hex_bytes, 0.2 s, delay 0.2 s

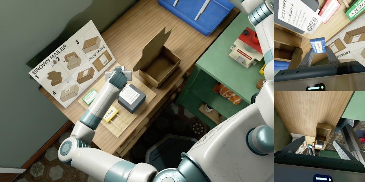R 267 917 806, -38 82 -43, 75 0 -66, 128. L -83 1082 532, -3 82 58, -100 0 -5, 54. Base. Camera 2069, 1 93 36, 100 -1 0

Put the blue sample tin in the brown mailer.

80080080080080080000094977B7416FD803688AA1800800800
